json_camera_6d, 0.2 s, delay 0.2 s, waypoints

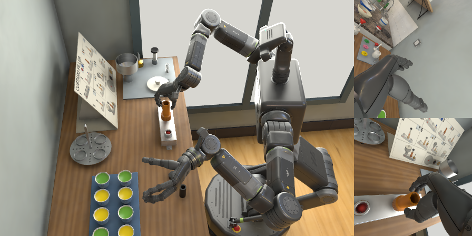R -49 -57 1652, -1 68 74, -90 -33 29, 43, tips 14 18 124, 23 76 126, 6 76 125, -10 41 60, -22 40 54. L -89 171 1070, -100 4 -8, -9 -75 65, 96, tips 15 12 123, 21 -106 124, 4 -106 125, -13 -107 122, -28 -104 102. Base. Camera 1302, 1 -68 -73
{"right": {"position": [-0.049, -0.057, 1.652], "rotation": [-0.440, 0.658, -0.612, -0.898, -0.329, 0.291], "gripper": 0.043, "thumb": [0.014, 0.018, 0.124], "index": [0.023, 0.076, 0.126], "middle": [0.006, 0.076, 0.125], "ring": [-0.010, 0.041, 0.060], "little": [-0.022, 0.040, 0.054]}, "left": {"position": [-0.089, 0.171, 1.070], "rotation": [0.037, -0.659, -0.751, -0.086, -0.751, 0.654], "gripper": 0.096, "thumb": [0.015, 0.012, 0.123], "index": [0.021, -0.106, 0.124], "middle": [0.004, -0.106, 0.125], "ring": [-0.013, -0.107, 0.122], "little": [-0.028, -0.104, 0.102]}, "base": [0.000, 0.000, 0.000]}

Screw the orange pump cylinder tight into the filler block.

{"right": {"position": [-0.048, -0.059, 1.652], "rotation": [0.408, 0.677, -0.613, -0.913, 0.293, -0.284], "gripper": 0.043, "thumb": [0.014, 0.018, 0.124], "index": [0.023, 0.076, 0.126], "middle": [0.007, 0.076, 0.125], "ring": [-0.010, 0.040, 0.066], "little": [-0.021, 0.040, 0.057]}, "left": {"position": [-0.088, 0.171, 1.070], "rotation": [0.041, -0.655, -0.755, -0.087, -0.755, 0.650], "gripper": 0.096, "thumb": [0.015, 0.012, 0.123], "index": [0.021, -0.106, 0.124], "middle": [0.004, -0.106, 0.125], "ring": [-0.013, -0.107, 0.122], "little": [-0.028, -0.104, 0.102]}, "base": [0.000, 0.000, 0.000]}
